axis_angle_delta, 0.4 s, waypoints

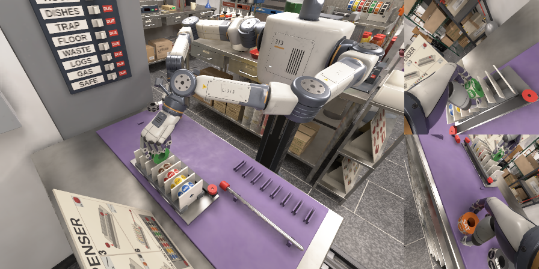R 459 -305 36, 0 1 -100, 77 64 0, 73, tips 15 3 124, 24 91 126, 6 91 126, -10 40 66, -21 39 59. L 716 -67 130, -1 2 -100, -100 1 1, 35, tips 15 -12 124, 15 -79 125, 6 -45 63, -10 -43 56, -22 -42 51. Base. Camera 930 323 568, -55 -53 -65, -71 70 4

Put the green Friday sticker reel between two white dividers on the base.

right position: 0.0 0.0 0.0; rotation: -0.16 -0.91 -0.39 0.1; gripper: 7.3; thumb: 0.0 0.0 0.0; index: 0.0 0.0 0.0; middle: 0.0 0.0 0.0; ring: 0.0 0.0 -0.1; little: 0.0 0.0 0.0
left position: 0.0 -0.1 -4.3; gripper: 1.9; thumb: 0.1 -1.4 -0.1; index: 0.1 1.4 -0.2; middle: 0.0 0.0 0.0; ring: 0.0 0.1 0.0; little: 0.0 0.0 0.0
base: 0.0 0.0 0.0
